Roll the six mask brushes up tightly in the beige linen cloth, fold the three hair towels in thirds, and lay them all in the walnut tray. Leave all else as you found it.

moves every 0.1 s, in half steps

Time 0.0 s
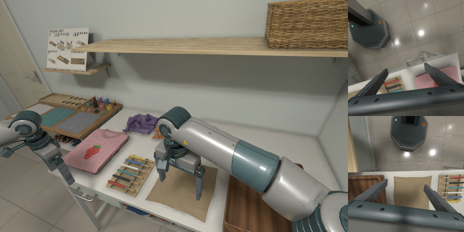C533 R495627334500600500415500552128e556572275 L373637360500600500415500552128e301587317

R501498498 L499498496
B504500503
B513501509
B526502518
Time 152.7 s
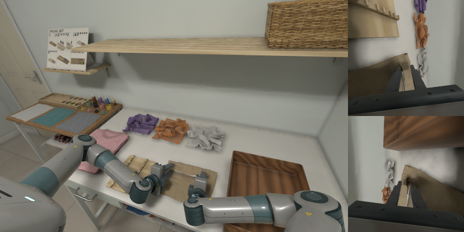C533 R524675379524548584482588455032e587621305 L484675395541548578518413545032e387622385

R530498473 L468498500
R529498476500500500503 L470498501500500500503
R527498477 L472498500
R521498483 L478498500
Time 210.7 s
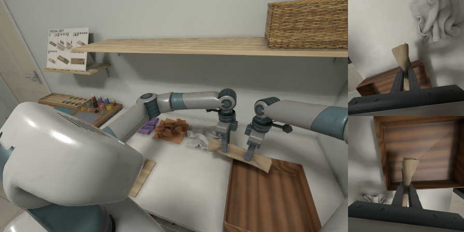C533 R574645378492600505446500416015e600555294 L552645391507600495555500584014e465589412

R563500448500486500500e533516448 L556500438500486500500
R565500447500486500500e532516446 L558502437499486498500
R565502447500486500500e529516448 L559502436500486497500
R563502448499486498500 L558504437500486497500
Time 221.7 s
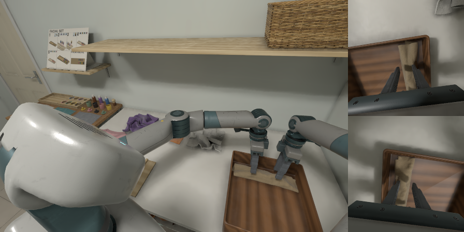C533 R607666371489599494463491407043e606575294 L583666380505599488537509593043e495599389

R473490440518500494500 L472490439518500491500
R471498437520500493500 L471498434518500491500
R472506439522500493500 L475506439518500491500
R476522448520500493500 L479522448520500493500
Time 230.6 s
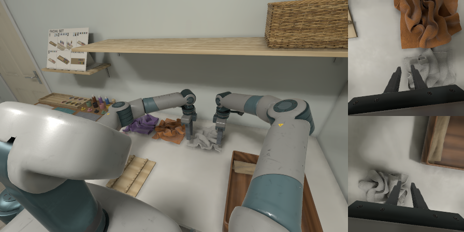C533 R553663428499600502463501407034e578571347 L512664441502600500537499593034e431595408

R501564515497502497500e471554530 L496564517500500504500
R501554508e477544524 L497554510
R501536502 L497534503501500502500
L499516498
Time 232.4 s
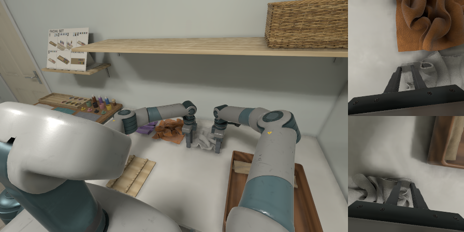C533 R553681428500600500463500407034e575583351 L512681443500600500537500593034e435605406

hold
hold
R499506496498500501494 L497506499498502501493
hold
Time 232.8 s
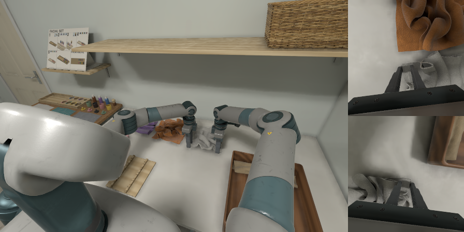C533 R554681429500600501463501407028e575583351 L512681443501600501537499593028e435606406

hold
hold
hold
R499506496498500501494 L499506496500500500495
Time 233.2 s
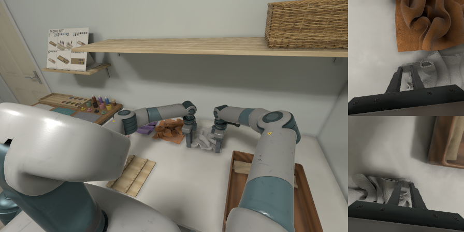C533 R554681429500600501463501407023e575583351 L512681443501600500538499593023e435606406

hold
hold
hold
R498506494497500499495 L497506497498500501494
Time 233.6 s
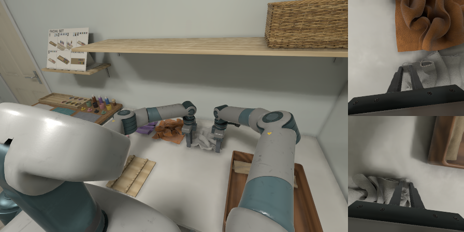C533 R554681429500600501463501407023e575583351 L512681443501600501537499593023e434606406

hold
hold
hold
R498506494498500501494 L496506495499500503494
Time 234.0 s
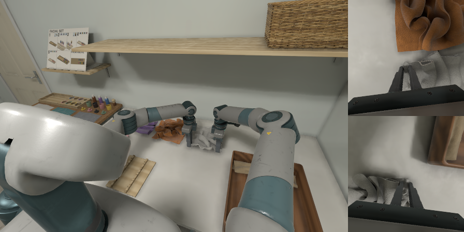C533 R554681429501600501463501407013e574583351 L512681443501600501537499593013e434606406

hold
hold
hold
R498506494498500501495 L498506494498500501495
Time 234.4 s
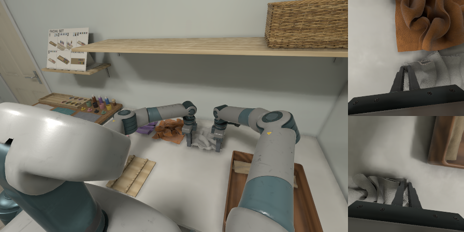C533 R554681429501600501463501407008e575583351 L512681443500600501537499593008e435606406

hold
R498506494498500501497 L499506496498500501497
hold
hold
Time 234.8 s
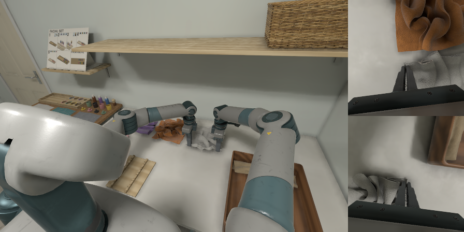C533 R554681429501600501463501407005e575583351 L512681443500600501537499593005e435606406

hold
R499506496498500501497 L499506496498500501497
hold
hold
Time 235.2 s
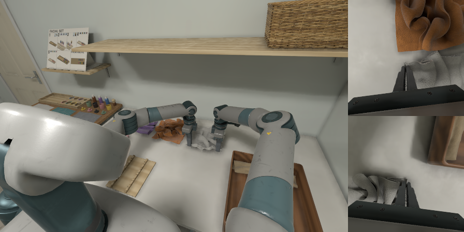C533 R554681429500600500463500407005e574583351 L512681443500600500537500593004e435606406

hold
R499490487504500499500 L489492494504500499500
R503474480509500496500e523466481 L479476491509500496500
R507456474515500494500e534446470 L470456490514500492500
R508438471517500494500e535434463 L466440489516500492500
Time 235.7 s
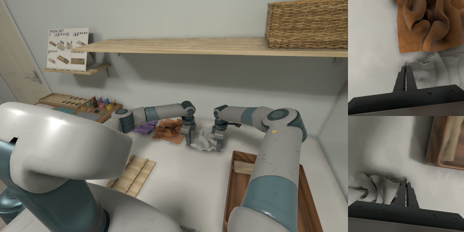C533 R554680427502600503463503407005e578578348 L511680443501600503538496593004e429604408

R507428467519500493500 L463428488520500490500
R505424468522500491500 L463424488522500491500
R503420469524500491500e544446447 L465418488524500491500e431454511
R501412470526500490500e544450442 L469412486526500490500e435448508
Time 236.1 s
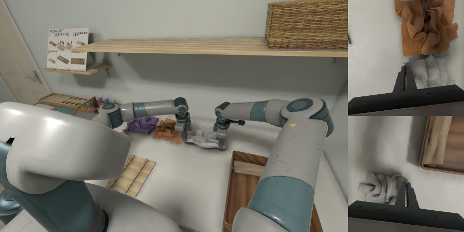C533 R555668422506599515463516408005e585566340 L505669441506599515537484591004e416597411

R497402469530500489500 L471404481528500489500
R494396468531500486500 L472396478529500487500
R489388466535500485500 L474388476533500485500
R487384466535500485500 L472382477536500486500
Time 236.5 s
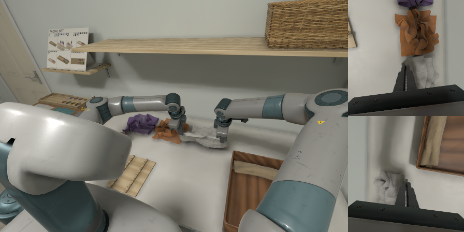C533 R554650417513593534465536413004e591555329 L500650438514593533535464586004e405588411

R489378466537500484500e511426440 L472378477539498485500
R490374469539500483500e506430442 L474374478539498485500
R492374473539502483500e503434445 L478372483539498485500
R495374481539502483500e500444451 L481372490540498487500
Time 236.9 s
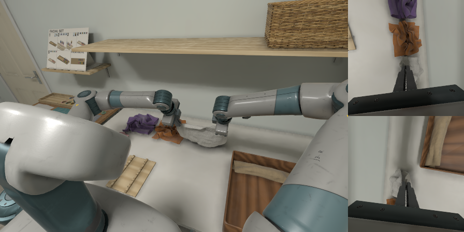C533 R552630412520582553470557424004e593543319 L496630434522582553530443576004e397579410

R498374488539502483500e496450456 L486374497540498487500
R500376496537502484500 L487376501538498488500
R501378497537502484500 L488378502537498486500
R500378500535502485500 L489378504536498486500e484450487
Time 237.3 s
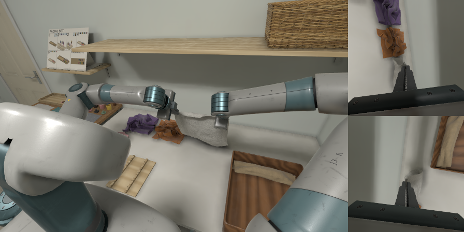C533 R551610411526567569475574438004e593535311 L495610433529567568525426562004e394570409

R502380499534502483500 L491380504536498486500
R502384499532504483500e486464475 L491380504534498489500
R502388499533504485500e487468477 L491386504534498489500
R502392499531504486500e488470479 L491390504532498488500
